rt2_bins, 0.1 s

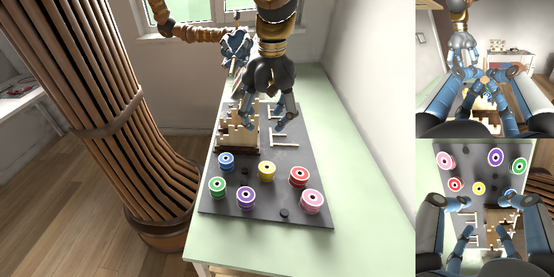R 533 -213 253, -1 0 -100, -67 74 1, 84, tips 0 -52 179, 52 0 179, 0 52 179, -52 0 179. L 442 34 336, -5 -100 2, -70 5 71, 16, tips 0 18 178, 18 0 178, 0 -18 178, -18 0 178. Base. Camera 470 -690 602, -17 73 -66, 99 13 -11

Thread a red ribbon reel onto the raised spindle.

0 144 122 114 128 128 128 145 128 128 128 128 128 128 128 128 128 128 128 128 128 128 128 128 128 128 253 128 128 128 128 128 128 128 128 128 128 128 128 128 128 128
